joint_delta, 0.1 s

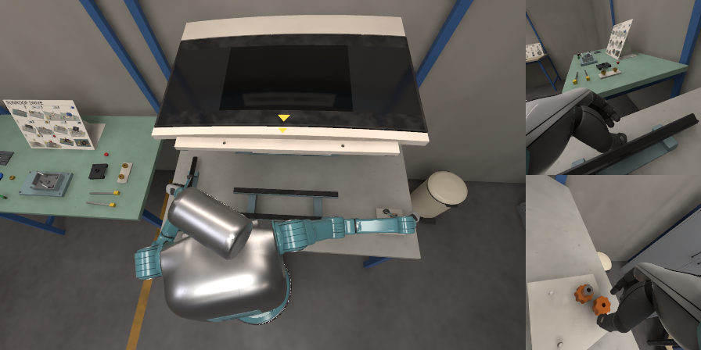R joints 20 34 99 72 0 -71 -33, 106 -797 61, -1 0 -100, 33 -94 -1, 28, tips 15 17 124, 15 76 126, 6 44 74. L joints 19 21 -31 121 -21 -105 111, 483 245 130, 52 -12 -85, -24 -97 -1, 23, tips 15 -28 124, 22 -66 125, 4 -65 126. Torso joints 331. Base. Camera -134 -179 1336, 44 0 -90, -17 -98 -8

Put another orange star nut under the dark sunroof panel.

R495494505482506524496501t500500500i500500500m500500500 Lt500499500m500500500 B500500500
